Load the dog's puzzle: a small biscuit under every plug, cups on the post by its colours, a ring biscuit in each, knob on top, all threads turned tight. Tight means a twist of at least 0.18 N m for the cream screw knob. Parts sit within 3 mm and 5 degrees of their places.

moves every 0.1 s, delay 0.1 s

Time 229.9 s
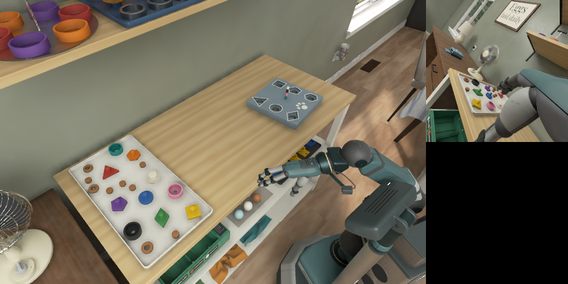C547 R545680373452588495412452500096t515488623i521606624m504606625e660708381

hold
Rm500498500
Ri498500500m500481499
Ri496500500m500456485
Ri495500500m501444462
Ri496500500m502457456
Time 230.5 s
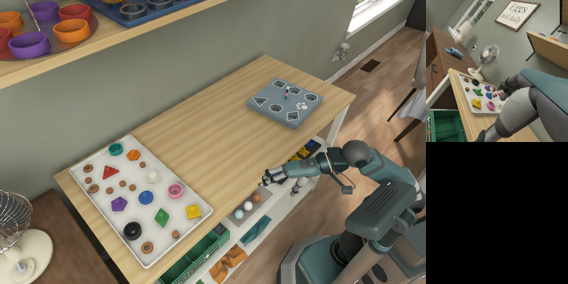C547 R545680373452588495412452500087t515488623i519605624m504575619e660708381

Rm502480467
hold
Rm501498493
Rm500500495
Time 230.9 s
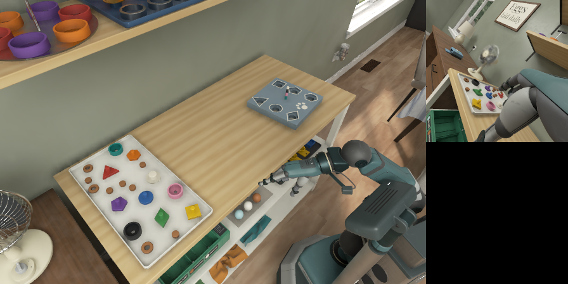C547 R545680373452588495412452500072t515488623i516605624m506544579e660708381

R500499500
R500497500e500497500
R500493500e500493500
R500490500e501489500
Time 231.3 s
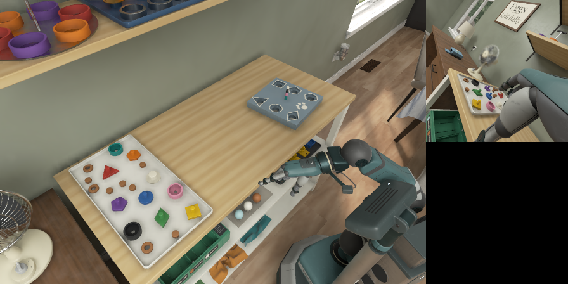C547 R545679373452588495412452500072t515488623i516605624m506544574e660708381

R500487500e501486500
R500484500e501484500
R500481500e500481500
R500478500e499479500
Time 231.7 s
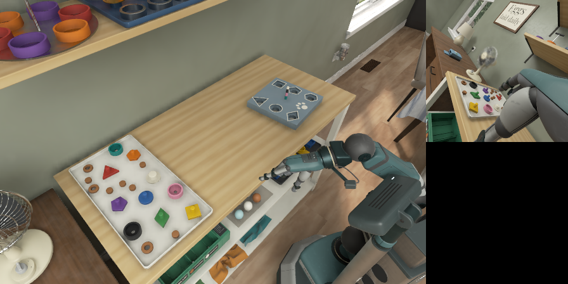C547 R545672373452588495412452500072t515488623i516605624m506544574e660702381

R500475500e497478500
R500474500e496478500
R500476500e498479500
R500479500e500479500
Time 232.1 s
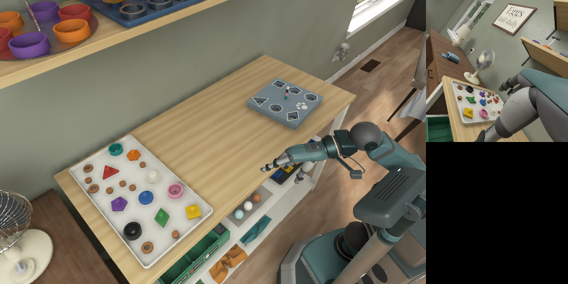C547 R545661373452588495412452500072t515488623i516605624m506544574e658693381

R500481500e501480500
R500480500e501480500
R500479500e500479500
R500478500e500479500
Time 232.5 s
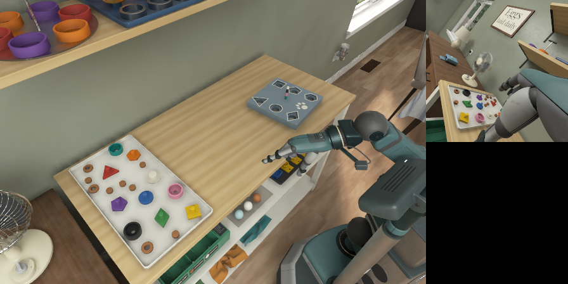C547 R545653373452588495412452500072t515488623i516605624m506544574e658684381

R500480500e501479500
R501480500e501479500
R501480500e501479500
R500478500e500479500
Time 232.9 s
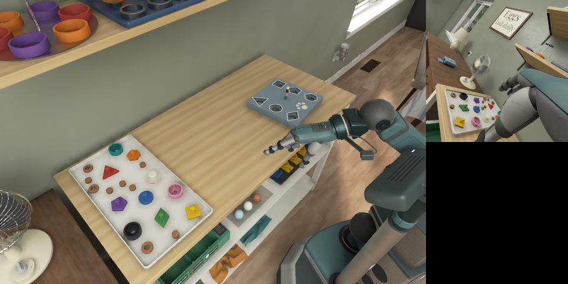C547 R545644373452588495412452500072t515488623i516605624m506544574e659675381

R500479500e500479500
R500478500e499479500
R500479500e500479500
R500480500e501479500
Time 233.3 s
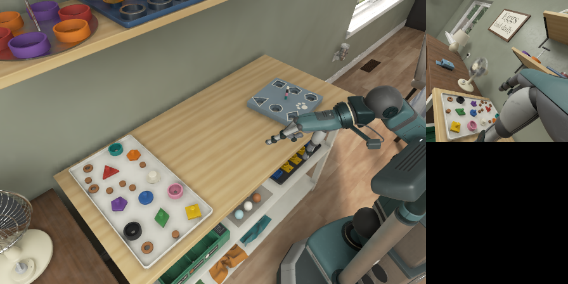C547 R545634373452588495412452500072t515488623i516605624m506544574e658666381

R500480500e501479500
R500478500e499479500
R500479500e499479500
R500480500e500480500
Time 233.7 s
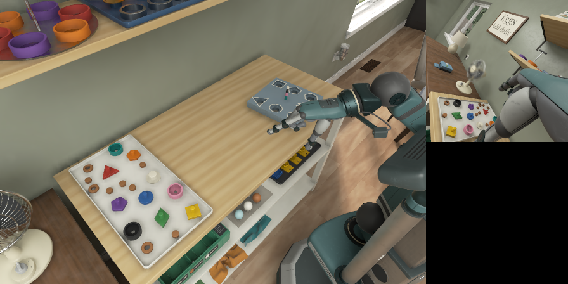C547 R545625373452588495412452500072t515488623i516605624m506544574e658657381

R500480501e501480500
R500479501e500479500
R500479500e500479500
R500478500e500479500
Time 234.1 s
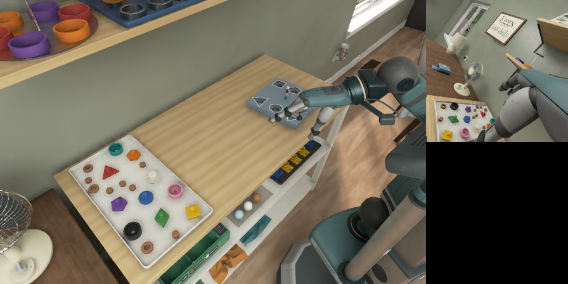C547 R545616373452588495412452500072t515488623i516605624m506544574e658648381

R500480500e501479500
R500480500e501479500
R501479500e500479500
R500479500e500479500
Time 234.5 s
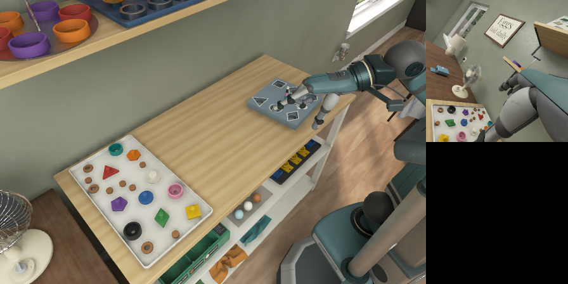C547 R545607373452588495412452500072t515488623i516605624m506544574e659639381

R500480500e500479500
R500479500e500479500
R500478500e500479500
R500479500e500479500
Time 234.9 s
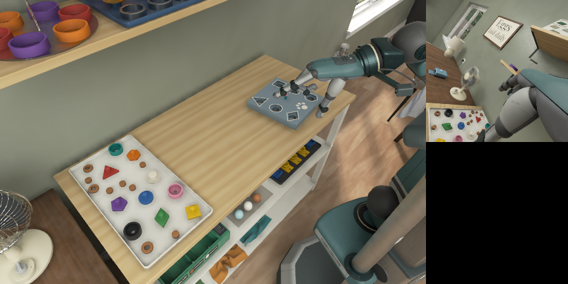C547 R545598373452588495412452500072t515488623i516605624m506544574e659630381

R500479500e500479500
R500479500e500479500
R500479500e501479500
R500480500e502479500
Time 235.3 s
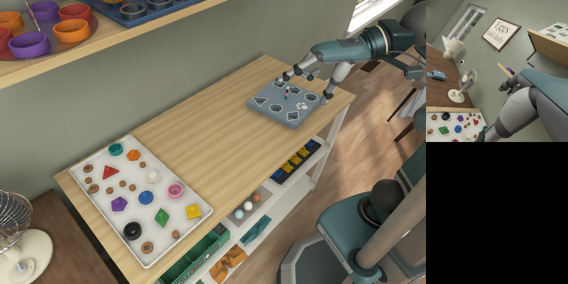C547 R545589373452588495412452500072t515488623i516605624m506544574e658620381

R501482500e503479500
R501484500e505480500
R500487500e503484500
R500491500e501490500
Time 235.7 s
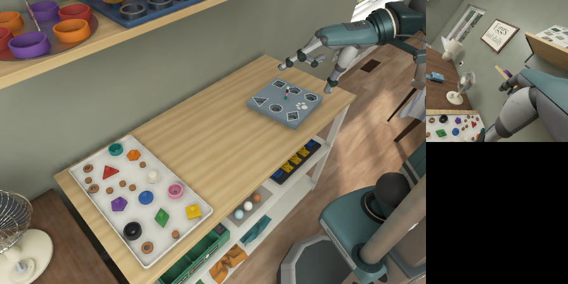C547 R545582373452588495412452500072t515488623i516605624m506544574e660611381

R500494500e499495500
hold
hold
hold
B500500502
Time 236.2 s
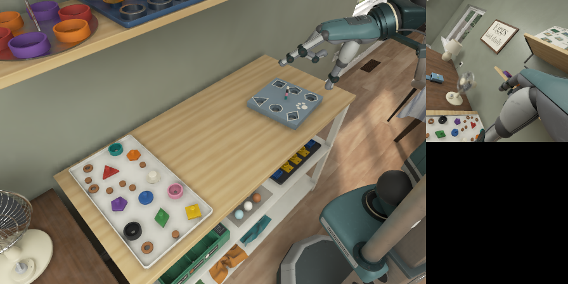C547 R545580373452588495412452500072t515488623i516605624m506544574e660609381

B500500506
B500500513
B500500521
B500500529
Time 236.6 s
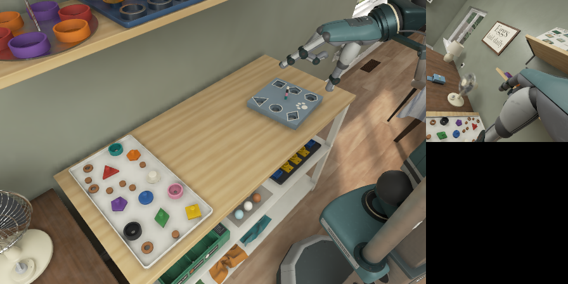C547 R545580370452588494412452498072t515488623i516605624m506544574e660609382

B500500536
B500500542
B500500547
B500500553
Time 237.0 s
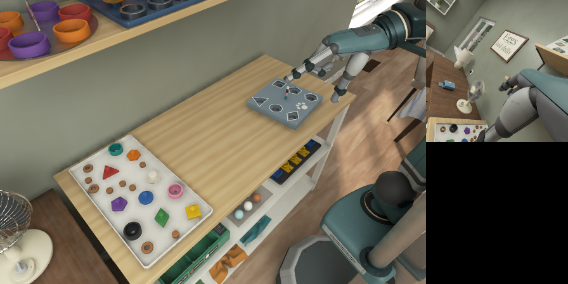C547 R545580358453588489413452488072t515488623i516605624m506544574e658609383

R500499499 B500500559
B500500564
B500500569
B500500573
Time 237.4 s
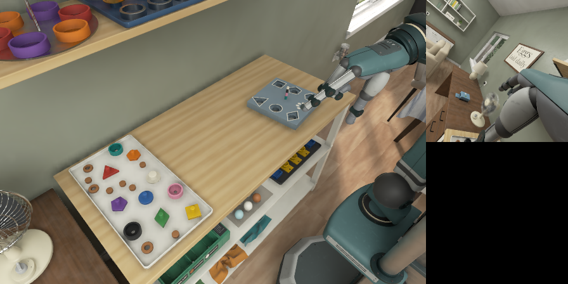C547 R548580340456588480417452472072t515488623i516605624m506544574e655608384

B500500576
B500500579
B500500582
B500500583
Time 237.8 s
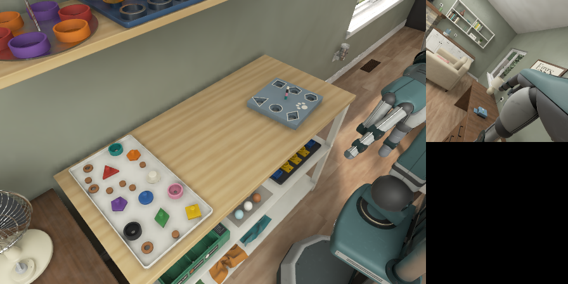C547 R557580317462588471425452454072t515488623i516605624m506544574e651608385

R501500500 B500500585
B500500585
R501500500500500500500 B500500585
B500500584
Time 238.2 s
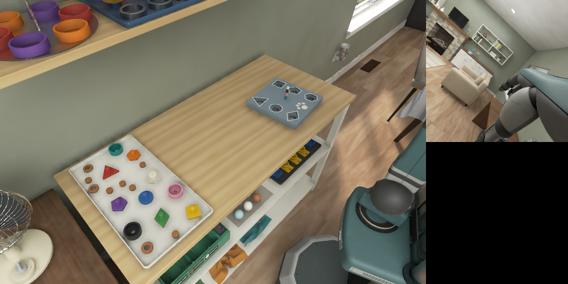C547 R573580296471588462439452436072t515488623i516605624m506544574e646609385

B500500583
B500500581
B500500578
B500500575
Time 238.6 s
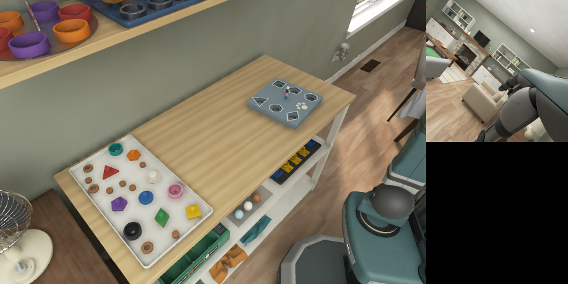C547 R593580279481588456457452423072t515488623i516605624m506544574e642609384

B500500572
B500500567
B500500562
R499500500 B500500557
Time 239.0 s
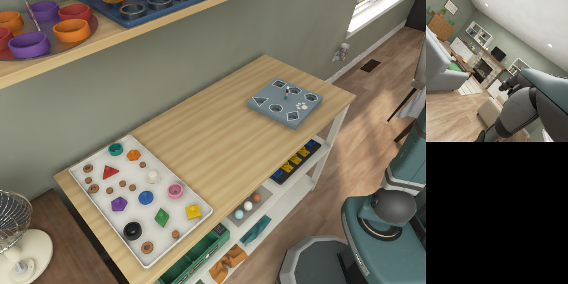C547 R612580270490588453474452416072t515488623i516605624m506544574e638609382

B500500552
B500500546
B500500540
B500500533
